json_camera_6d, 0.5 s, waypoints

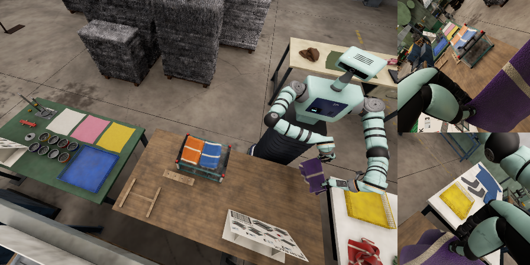R 764 164 1000, -2 53 85, 95 26 -14, 4, tips 13 24 105, 18 40 105, 2 41 106. L 713 302 911, -2 53 85, 96 24 -12, 1, tips 12 -30 104, 15 -43 106, 4 -44 105. Base. Camera 2125, 2 -53 -85
{"right": {"position": [0.764, 0.164, 1.000], "rotation": [0.297, -0.807, 0.510, 0.955, 0.263, -0.140], "gripper": 0.004, "thumb": [0.013, 0.024, 0.105], "index": [0.018, 0.040, 0.105], "middle": [0.002, 0.041, 0.106]}, "left": {"position": [0.713, 0.302, 0.911], "rotation": [0.269, -0.816, 0.512, 0.963, 0.241, -0.122], "gripper": 0.001, "thumb": [0.012, -0.030, 0.104], "index": [0.015, -0.043, 0.106], "middle": [0.004, -0.044, 0.105]}, "base": [0.000, 0.000, 0.000]}

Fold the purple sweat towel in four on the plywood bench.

{"right": {"position": [0.764, 0.164, 1.000], "rotation": [0.297, -0.807, 0.510, 0.955, 0.263, -0.140], "gripper": 0.000, "thumb": [0.015, 0.048, 0.096], "index": [0.016, 0.025, 0.097], "middle": [0.004, 0.033, 0.101]}, "left": {"position": [0.721, 0.277, 0.891], "rotation": [0.284, -0.812, 0.510, 0.941, 0.337, 0.014], "gripper": 0.000, "thumb": [0.015, -0.051, 0.096], "index": [0.017, -0.028, 0.099], "middle": [0.004, -0.038, 0.102]}, "base": [0.000, 0.000, 0.000]}
